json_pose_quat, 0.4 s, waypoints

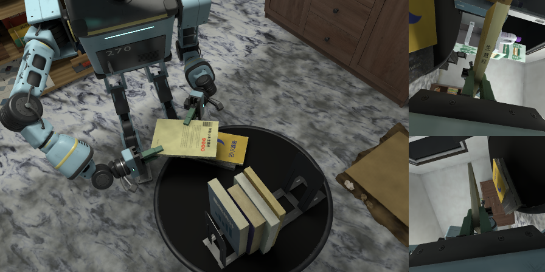R 502 -23 139, -13 99 1, 1 1 -100, 13. L 423 103 139, 77 -64 1, -1 0 100, 13. Base. Camera 1188 -82 1100, -57 19 -80, 35 94 -3
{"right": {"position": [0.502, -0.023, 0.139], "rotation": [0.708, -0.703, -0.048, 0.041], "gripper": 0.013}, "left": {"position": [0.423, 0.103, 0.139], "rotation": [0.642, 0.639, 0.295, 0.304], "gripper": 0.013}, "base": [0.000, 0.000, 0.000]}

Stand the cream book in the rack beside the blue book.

{"right": {"position": [0.500, -0.023, 0.140], "rotation": [0.709, -0.703, -0.045, 0.041], "gripper": 0.043}, "left": {"position": [0.423, 0.103, 0.140], "rotation": [0.644, 0.637, 0.299, 0.300], "gripper": 0.000}}
